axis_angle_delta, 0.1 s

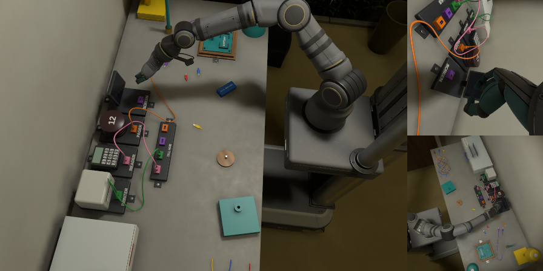R 680 -36 113, 49 -27 -83, 49 87 1, 10, tips 15 23 91, 14 56 91, 5 36 63. Base. Camera 437 622 1047, 2 -44 -90, -99 -12 4

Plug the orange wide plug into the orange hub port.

position: 1.3 -6.8 -3.4; rotation: 0.28 0.39 -0.88 17.7; gripper: 1.0; thumb: 0.0 0.0 0.0; index: 0.0 0.0 0.0; middle: 0.0 0.1 0.0
base: 0.0 0.0 0.0
